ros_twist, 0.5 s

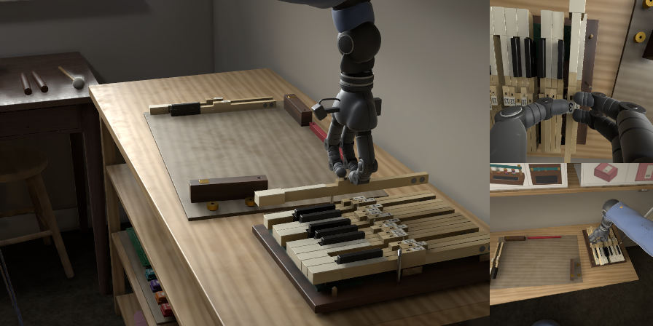R 825 -613 115, -1 1 -100, 2 100 1, 6, tips 0 -15 159, 15 13 160, -15 13 160. Base. Camera 173 -1884 714, 30 88 -37, 94 -33 -1

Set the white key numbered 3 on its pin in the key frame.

twist: {linear: {x: 0.006, y: -0.023, z: -0.020}, angular: {x: 0.00, y: -0.01, z: 0.02}}
gripper: {position: 0.000}
thumb: {thumb_x: 0.000, thumb_y: 0.000, thumb_z: 0.000}
index: {index_x: 0.000, index_y: 0.000, index_z: 0.000}
middle: {middle_x: 0.000, middle_y: 0.000, middle_z: 0.000}
cmd_vel: {linear: {x: 0.000, y: 0.000}, angular: {z: 0.000}}
